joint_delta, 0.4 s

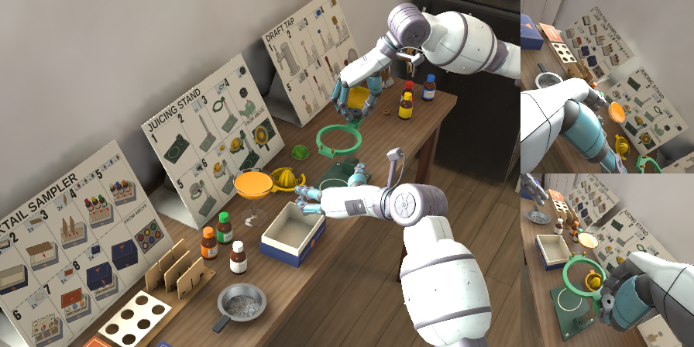R joints 46 53 -25 112 60 -80 11, 657 -300 217, -2 0 -100, 91 42 -2, 23, tips 21 37 152, 34 79 154, 8 81 154. L joints 35 35 -35 129 18 -66 124, 642 24 240, 41 -84 -35, -80 -52 31, 119, tips 21 14 152, 30 -130 154, 6 -130 154. Torso joints 554. Base. Camera 423 1129 1163, 25 -74 -63, -95 -33 0

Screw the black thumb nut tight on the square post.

R518438461562221297918485t501511498i499496499m500495499 L501499500501499498500500t500500500 B500500500
